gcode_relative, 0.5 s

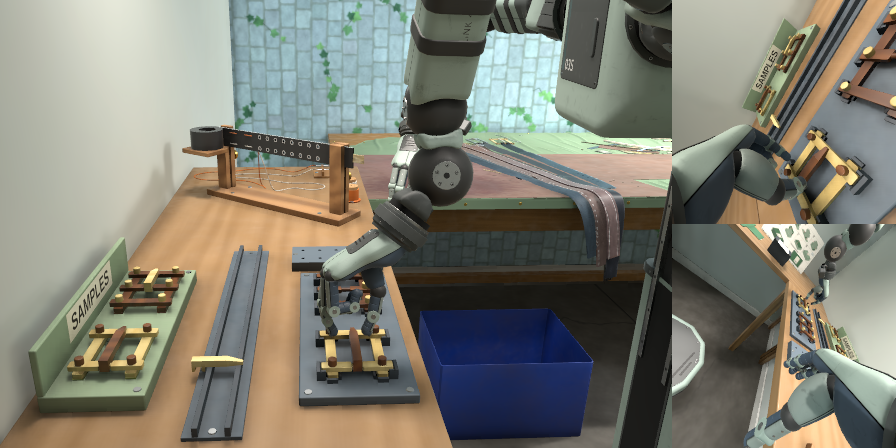R 328 -208 68, -1 0 -100, 36 93 -1, 81, tips 13 -10 103, 18 89 104, 3 90 105, -11 90 102. L 440 249 56, -1 19 -98, -100 -10 -1, 15, tips 13 -20 104, 13 -59 106, 6 -37 62, -8 -34 55. Base. Camera 440 859 399, 3 -94 -34, -100 -3 1

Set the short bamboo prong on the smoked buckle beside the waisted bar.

T1 G91 G1 X-0.2 Y0.5 Z0.2
T2 G91 G1 X29.3 Y5.4 Z1.3 A0.5 B-0.1 C-18.0 S15.3
